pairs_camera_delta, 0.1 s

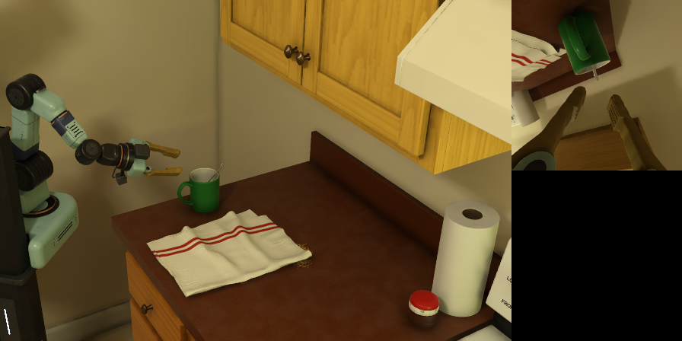R -207 -21 1854, 85 10 51, -14 -90 42, 33. Camera 1962, 2 -87 -49

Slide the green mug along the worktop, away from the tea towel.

position x=-4 y=+4 z=+0 rotation rx=+13.8 ry=+0.6 rz=+9.6
